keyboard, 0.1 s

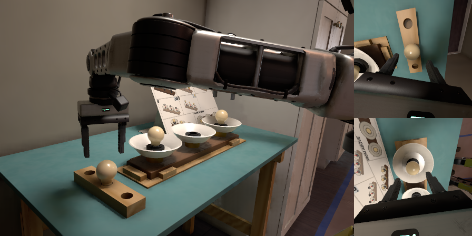R 199 168 1041, 0 100 0, 83 0 -56, 66. L -166 249 599, 0 100 0, -89 0 -46, 72. Base. Camera 367, 1 25 97, 100 -6 0

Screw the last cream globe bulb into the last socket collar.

L> d1 f3 s1
